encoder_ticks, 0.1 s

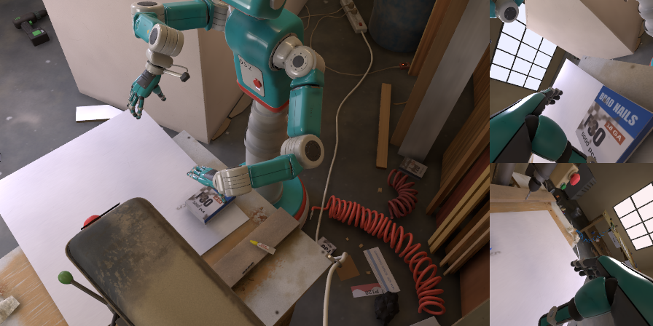R joints 112 19 -73 90 68 -98 66, 415 -15 258, 0 0 -100, 100 0 0, 63, tips 10 -8 81, 14 69 82, 3 70 83, -8 70 80, -19 69 68. L joints 56 40 -28 78 92 -92 -74, 399 161 86, 12 -12 -99, 6 99 -11, 63, tips 10 25 70, 14 -87 70, 3 -88 71, -8 -88 68, -20 -83 55. Torso joints 235. Camera 772 647 1038, -42 -41 -81, -71 70 1
3325,2268,1214,3077,2819,932,2801,63,10,-8,81,14,69,82,3,70,83,-8,70,80,-19,69,68,2690,2503,1727,2940,3094,1001,1209,63,10,25,70,14,-87,70,3,-88,71,-8,-88,68,-20,-83,55,235

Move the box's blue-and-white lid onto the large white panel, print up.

3325,2268,1214,3077,2819,932,2801,63,10,-8,81,14,69,82,3,70,83,-8,70,80,-19,69,68,2668,2495,1722,2918,3083,1022,1175,63,10,21,73,13,-85,72,3,-87,72,-8,-84,71,-19,-81,58,235
